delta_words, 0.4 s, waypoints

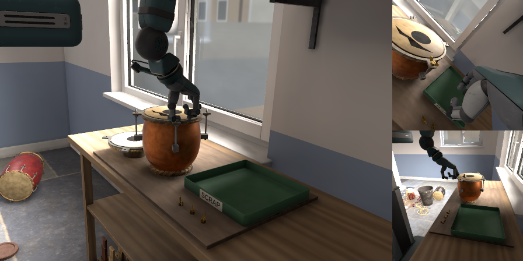R -23 245 867, 0 100 0, 76 0 66, 13, tips 18 27 106, 17 67 108, 6 44 74. Camera 1274, 1 30 96, 100 -4 0

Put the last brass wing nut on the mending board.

R left 26 up 12 away 109 ccw 13 close 1t500500500i500500500m500500499
